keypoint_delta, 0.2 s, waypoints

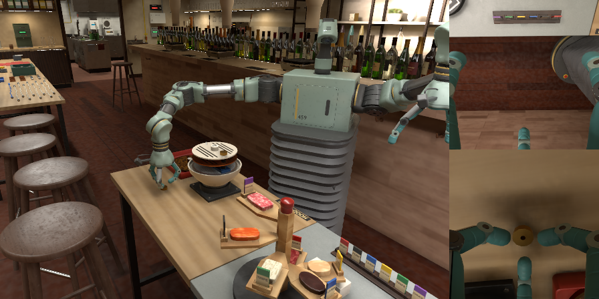R -238 607 1140, 1 100 0, 7 0 100, 36, tips 0 -26 133, 22 13 133, -22 13 133. L 482 270 706, 0 100 0, -89 0 46, 142, tips 0 82 147, 71 -41 147, -71 -41 147. Base. Camera 1411, 0 37 93, 100 0 0

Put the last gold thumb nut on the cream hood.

R499518500500499496500499505t500500499i500500500m500500500 L500500500 B500500500
